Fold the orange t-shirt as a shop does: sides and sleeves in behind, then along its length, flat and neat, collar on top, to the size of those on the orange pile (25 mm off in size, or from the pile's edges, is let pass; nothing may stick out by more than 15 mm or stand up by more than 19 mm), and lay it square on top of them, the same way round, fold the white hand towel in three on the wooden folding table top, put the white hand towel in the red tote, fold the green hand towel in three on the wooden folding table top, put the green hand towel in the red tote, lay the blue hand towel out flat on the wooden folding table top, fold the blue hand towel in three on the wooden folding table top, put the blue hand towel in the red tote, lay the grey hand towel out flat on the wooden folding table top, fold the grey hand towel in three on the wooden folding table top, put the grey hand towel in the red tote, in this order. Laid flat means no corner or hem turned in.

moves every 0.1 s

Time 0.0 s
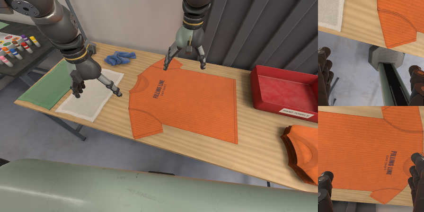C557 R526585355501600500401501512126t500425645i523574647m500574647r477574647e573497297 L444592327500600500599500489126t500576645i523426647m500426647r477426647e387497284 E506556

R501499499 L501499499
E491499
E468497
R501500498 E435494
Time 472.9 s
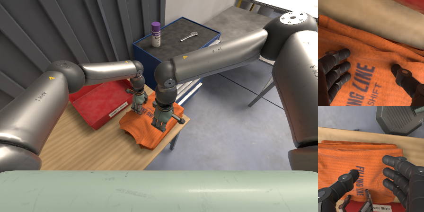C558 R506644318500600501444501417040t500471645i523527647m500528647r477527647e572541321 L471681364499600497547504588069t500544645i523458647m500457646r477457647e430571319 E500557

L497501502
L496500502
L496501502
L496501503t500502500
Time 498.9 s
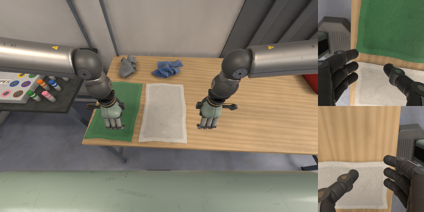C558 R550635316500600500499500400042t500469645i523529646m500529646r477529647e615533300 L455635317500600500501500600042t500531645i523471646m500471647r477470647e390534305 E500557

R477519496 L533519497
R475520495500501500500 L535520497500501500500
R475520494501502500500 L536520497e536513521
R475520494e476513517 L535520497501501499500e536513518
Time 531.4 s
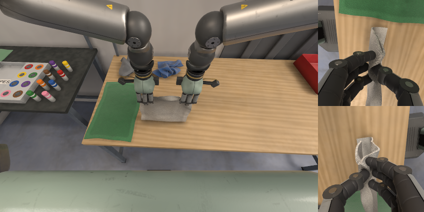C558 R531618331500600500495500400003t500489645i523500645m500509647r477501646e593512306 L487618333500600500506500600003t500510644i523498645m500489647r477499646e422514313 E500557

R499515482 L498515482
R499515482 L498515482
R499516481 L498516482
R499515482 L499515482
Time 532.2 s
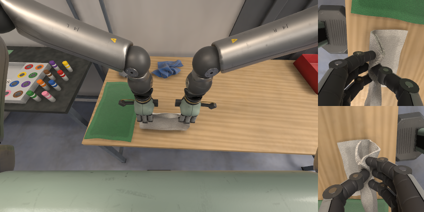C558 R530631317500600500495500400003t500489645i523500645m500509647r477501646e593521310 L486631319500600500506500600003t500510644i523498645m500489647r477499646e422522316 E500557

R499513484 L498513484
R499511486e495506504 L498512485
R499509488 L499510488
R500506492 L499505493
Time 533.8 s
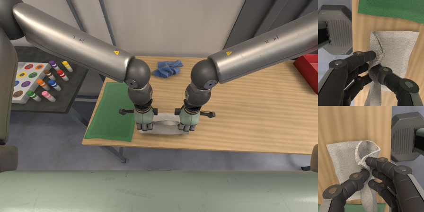C558 R530637311500600500495500400003t500489645i523500645m500509647r477501646e591524312 L485637313500600500506500600003t500510644i523498645m500489647r477499646e423526318 E500557

hold
R500502504499501500500 L500503504499499500500
R500505510498501500500 L500506509498499500500e501503501
R500508514497500500500 L501509513497500500500
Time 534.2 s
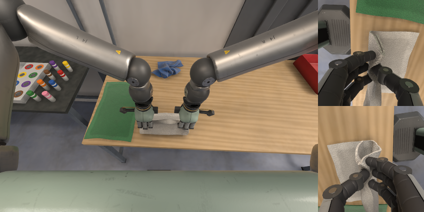C558 R530639314499600498494498400003t500489645i523500645m500509647r477501646e591525312 L486639316500600498505502600003t500510644i523498645m500489647r477499646e424527318 E500557

R500510515497500500500 L501510516497500500500
R501512516496500500500 L501511516496500500500
R501512516496500500500 L501513516495500500500
R501513516495500500500 L500514516495500500500
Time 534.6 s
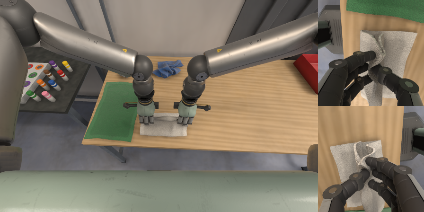C558 R530644320499600493494493400003t500489645i523500645m500509647r477501646e590529314 L486644322499600492505508600003t500510644i523498645m500489647r477499646e425531319 E500557

R501514516495500500500 L500514516496500500500
R501515516496500500500 L501514516496500500500
R501514516496500500500 L501515516495500500500
R501515516495500500500 L500515516495500500500
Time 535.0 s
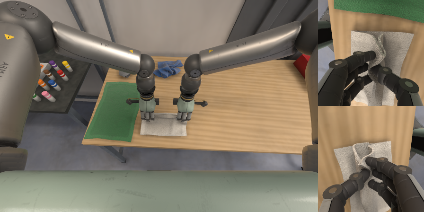C558 R531651328499599484495484401003t500489645i523500645m500510647r477501646e587535316 L487651330499599483505517598003t500510644i523498645m500489647r477499646e429537321 E500557

R500515516495500500500 L500515516496500500500
R501515515496500500500e492520505 L500514516496500500500
R501514515496500500500 L500515515495500500500e517513503
R501514515495501500500 L500515516495500500500
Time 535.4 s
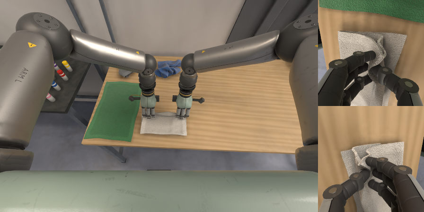C558 R531656334499597477495477403003t500489645i523500645m500510647r477501646e583541318 L487657336499597477505523597003t500510644i523498645m500489647r477499646e435542322 E500557

R501514516495500500500 L501514516495500501500
R501515515494500500500 L500515515494500501500
R501513514494500500500e480522505 L500514514494500500500e523525500
R501512512495500500500e482523503 L500512512496500500500e520525499
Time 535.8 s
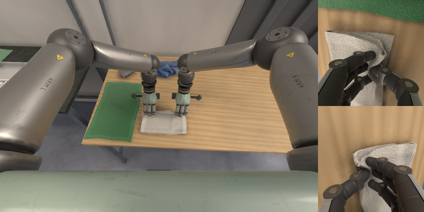C558 R532664342499595468495467406003t500489645i523500645m500510648r477501646e575549320 L487664344499594467505533594003t500509644i523498645m500489647r477499646e444550322 E500557

R501510509497500500500e484518502 L500509509497500500500e518521498
R500505504499500500500 L499504504
hold
L499499499
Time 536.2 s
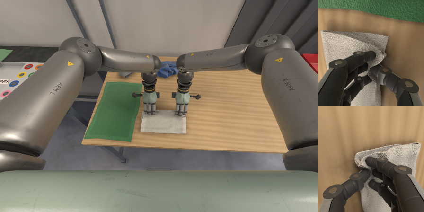C558 R532666344498594465495465406003t500490645i523500645m500510648r477501646e571553321 L487666346499594465505535594003t500509644i523498645m500489647r477499646e448555322 E500557

hold
hold
R500499501501500500500 L499498500501499501500t500491496
R499497501502500500500t500503497i500506501m500498498r500503499 L499497500502499501500t500498498i500495500m500502498r500497499
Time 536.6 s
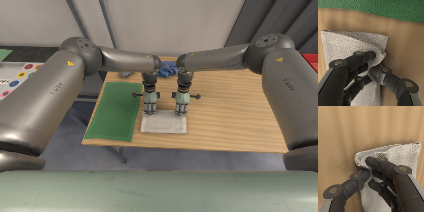C558 R532666344498594466495466406003t500490645i523500645m500510648r477501646e571553321 L488666346498594466504534594003t500509644i523498645m500489647r477499646e448555322 E500557

R499496501503500500500t500490499i500517501m500510499r500515500 L499495501503500500500t500511501i500482502m500491500r500485501
R500495502503500500500t500481500i500520501m500516499r500520500 L499494502504500500500t500520501i500481501m500484500r500480500
R500494503503500500500t500480501i500523501m500518500r500524501 L500494502504500500500t500521501i500479501m500483500r500476500
R500494503504500500500t500486501m500512500 L500494502504500499500t500514500i500486500m500489500r500483500
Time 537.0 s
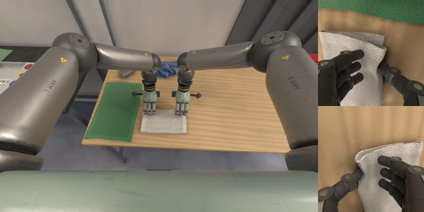C558 R532664346498595470495470405030t500476645i523520646m500523647r477520647e573551320 L487664348498596471504529596031t500524645i523480646m500475647r477481646e446553322 E500557

R500494503504500500500t500493500 L500494503504500499500
R500493504505500499500 L500493504504500500500i500496500m500499500
R500492504506500499500 L500492505505500500500t500501500
R500490504506500500500 L500491505507500500500
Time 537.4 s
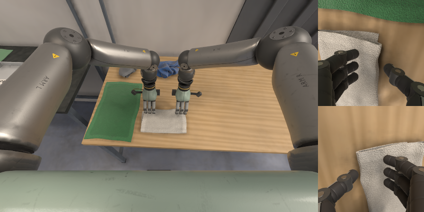C558 R532662348499597477495477403043t500469645i523529647m500529647r477529647e576548320 L488662350499597477504523597042t500531645i523471646m500471647r477471647e443550322 E500557

R500487504507500500500 L500488504507500500500
R500484504507500500500 L500484503507500499500
R500482503507501500500 L500481502507500499500
R499480501507500499500 L500480501507500500500
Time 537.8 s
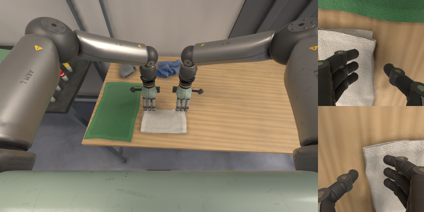C558 R532656350499599487494487401043t500469645i523529647m500529647r477529647e581544319 L488655352499599488505512599042t500531645i523471646m500471647r477471647e437544322 E500557

R499477499507500499500 L500478499507500500500
R500477496507500500500 L499477496507500500500
R500479494506500500500 L499479494506500500500
R500482493504500500500 L500482493504500499500
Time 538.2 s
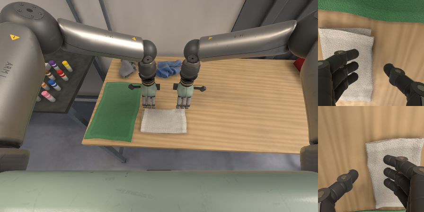C558 R532645349500600499495499400043t500469645i523529647m500529647r477529647e586537316 L488645351499600499505501600042t500531645i523471646m500471647r477471647e432537321 E500557

R500489495502500500500 L499489496502500500500
L499496498501500500500
L500500499
hold
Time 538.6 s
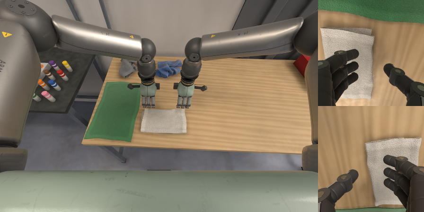C558 R532644349500600500495500400043t500469645i523529647m500529647r477529647e588535316 L488644351500600500504500600042t500531645i523471646m500471647r477471647e430535321 E500557

hold
hold
hold
hold
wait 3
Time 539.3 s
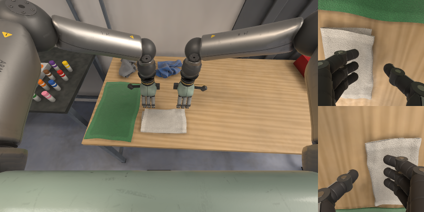C558 R532644349500600500495500400043t500469645i523529647m500529647r477529647e588535316 L488644351500600500504500600042t500531645i523471646m500471647r477471647e430536321 E500557

hold
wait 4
R498506494 L499505494
R496512489 L499512488
R495517485 L499517484
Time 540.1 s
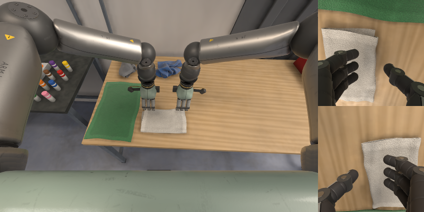C558 R531647346500600500495500400043t500469645i523529647m500529647r477529647e587537316 L487647348500600500504500600042t500531645i523471646m500471647r477471647e429537321 E500557

R494519482501500499500e495509503 L499519483
R494522482 L498521483
R495523484 L498523483500501500500
R497524486 L499524486e502513502
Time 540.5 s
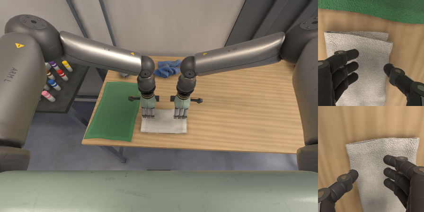C558 R529657339501600500495500400043t500469645i523529647m500529647r477529647e585542317 L487657341500600500505500600042t500531645i523471646m500471647r477471647e429543321 E500557

R497523490 L500523490
R499522493 L500521494
R499519495 L499519495
R499510498 L500510497
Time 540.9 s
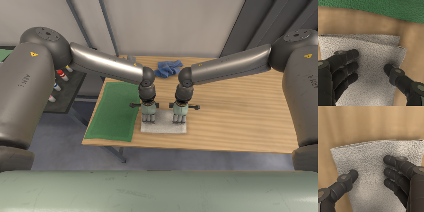C558 R528667337500600500495500400043t500469645i523529647m500529647r477529647e583549318 L487667339499600500505500600042t500531645i523471646m500471647r477471647e430549322 E500557

R500502499
hold
L499500499
R500500499r500500499
R500501499
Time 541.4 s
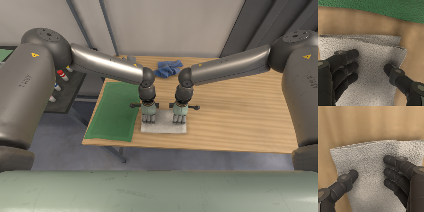C558 R528667337500600500495500400043t500469645i523529647m500529646r477529647e583550318 L487667339500600500505500600042t500531645i523471646m500471647r477471647e430550322 E500557

R500501499 L500501499
R500501499
L500501499
R500501499 L500501499
R500501499
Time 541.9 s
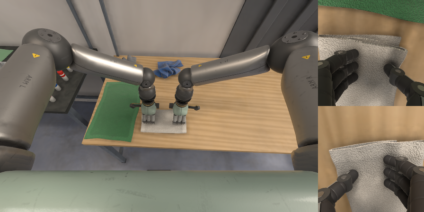C558 R528667337500600500495500400043t500469645i523529647m500529646r477529646e583550318 L487667339500600500505500600042t500531645i523471646m500471647r477471647e430550322 E500557

R500501499r500500501 L499501499
R500502499
L500502499
hold
Lm500500499
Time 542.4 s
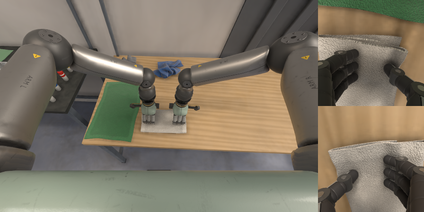C558 R528668337500600500495500400043t500469645i523529647m500529646r477529647e583550319 L487668339500600500505500600042t500531645i523471646m500471647r477471647e431551322 E500557

Li500499501
Rt500500501
hold
Rt500501500i500498500m500499500r500498500 Lt500498500i500501500r500502500
Rt500505500i500495500m500495500r500495500 Lt500495500i500505500m500504501r500505500
Rt500506500
Ri500495500r500495500 Lt500495500i500505500r500505500
Rt500506500i500495500m500496500r500495500 Lt500495500i500506500m500505500r500505500
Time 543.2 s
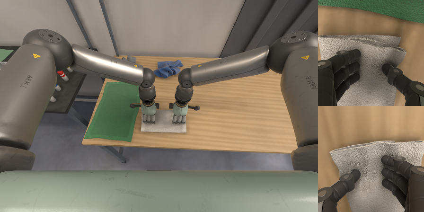C558 R528668337500600500495500400035t500473645i523525646m500525646r477525647e583550319 L487667339500600500505500600036t500527645i523475647m500474647r477474647e431551322 E500557

R500502499t500506500i500495500m500496500r500495500 L499502499t500495500i500506500m500505500r500505500
Rt500506500i500495500m500496500r500495500 Lt500495500i500506500m500505500r500505500
Rt500506500i500495500m500496500r500494500 Lt500495500i500506500m500505500r500505500
Rt500506500i500495500m500496500r500494500 Lt500494500i500506500m500505500r500505500
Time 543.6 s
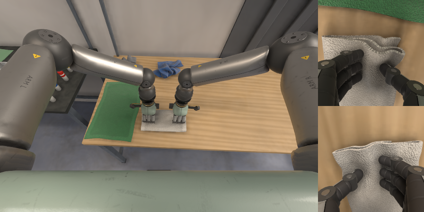C558 R528668337500600500495500400026t500478645i523521647m500522646r477521647e583550319 L487668339500600500505500600028t500523645i523480647m500478647r477479647e430551322 E500557

R500502500t500506500i500495500m500495500r500494500 Lt500494500i500506500m500506500r500505500
Rt500507499i500495500r500494499 Lt500494500i500506500m500506500r500506500
Rt500507499i500494500m500495500r500494499 Lt500493499i500507499m500506499
Rt500502499m500495500r500494499 Lt500493499i500507499m500506499r500506499
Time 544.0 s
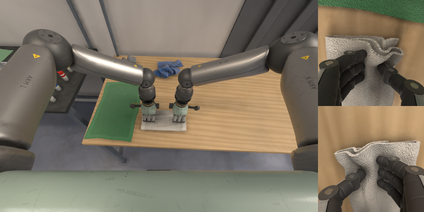C558 R528668337500600500495500400019t500483646i523517647m500519647r477517647e583550319 L487668339500600500505500600019t500519646i523485647m500483647r477483647e430551322 E500557

Ri500494500m500495500r500494500 Lt500493499i500507499m500506499r500506499
Ri500493499m500494499 Lt500496500m500506500r500506500
Ri500493499m500494499r500494499 Lt500499499i500506499m500505500r500505500
R501501500i500493499m500494499r500493499 Li500507500m500506500r500506500
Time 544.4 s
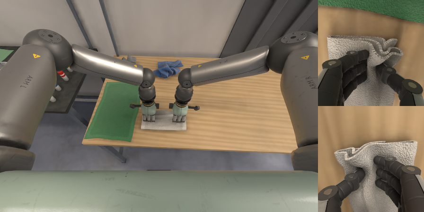C558 R528668337500600500495500400018t500481646i523513647m500516647r477514648e583550319 L487668339500600500505500600014t500517646i523488647m500486647r477487647e430551322 E500557

Rt500502499i500493499r500493499 Li500507499m500507499r500507499
R500502500i500493499m500495500r500493499 Li500505499m500507499r500507499
Ri500493499m500495500r500493499 L499501501i500502499m500508499r500507499
Rt500502499i500493499m500495500r500493499 Lt500497499r500506499
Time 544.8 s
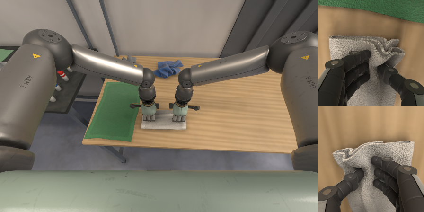C558 R528667337500600500495500400016t500479646i523509647m500512647r477509648e583550319 L487667339500600500506500600013t500520646i523491648m500490648r477493647e430550323 E500557

Ri500493499m500494500r500493499 Lt500497499m500502499r500507500
Ri500493499m500494500r500492499 L499502500i500503499m500504498r500502499
Rt500503499i500493499m500494500 Lt500492497i500505498m500507497r500503498
Rt500505498i500496498m500497499r500496498 Lt500487495i500508497m500510496r500505496
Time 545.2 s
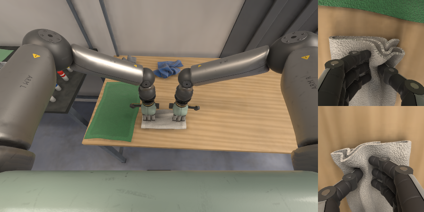C558 R528667337500600500495500400014t500477646i523505648m500509648r477506648e583550319 L487667339500600500506500600012t500520646i523491647m500490648r477495647e430551323 E500557

R501502500t500511497i500494497m500495498r500494497 Lt500484494i500509497m500511496r500507497
Rt500516495i500492496m500493497r500491496 L500502500
Rt500517494i500492496m500492497r500491496
R501501500m500493497
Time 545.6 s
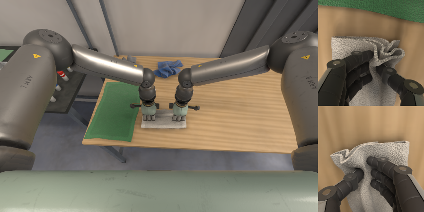C558 R528667337500600500495500400010t500480645i523502646m500507647r477504647e583550319 L487668339500600500506500600007t500517645i523495646m500492647r477497646e431551322 E500557

L499502500
R501502500
hold
hold
L499501500
hold
L499502500
R501502499
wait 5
R501503500
hold
R501502499
hold
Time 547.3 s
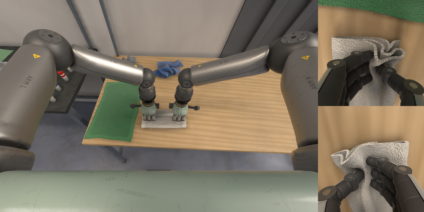C558 R528667337500600501495501400009t500480645i523501646m500507646r477504647e583550319 L487668339500600500506500600007t500517645i523495646m500492647r477497646e431551322 E500557

hold
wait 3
R501493499501500500500 L499493500501500500500
R501483499502500500500 L500483500502499499500
R501474500503500500500 L500474500504499499500
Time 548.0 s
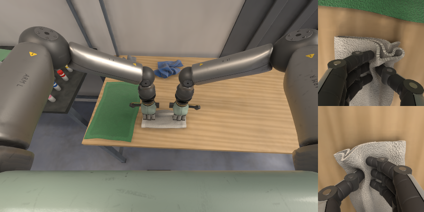C558 R528664337500600502495502400009t500481645i523501646m500507646r477503647e585548318 L487664339500600501505499600006t500516645i523497646m500492647r477497646e429548322 E500557

R500469500504500500500 L499469500505500500500i500504498m500510496
R500466500505500500500 L499466500505500500500
R500465501505500499500 L500465502505500500500
R500465503506500499500 L500465504506500500500
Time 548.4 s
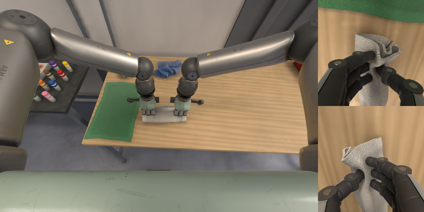C558 R528652337500600508495508400009t500481645i523501646m500507646r477503647e588539316 L487652340501600508505492600006t500516645i523498645m500492647r477497646e425539321 E500557

R500465505506500500500e503476495 L499465504506500500500e495475495
R500464504506500500500 L499465504506500500500
R500464503506500499500 L500464504506500500500r500505498
R500465503506500499500 L500465503506500499500
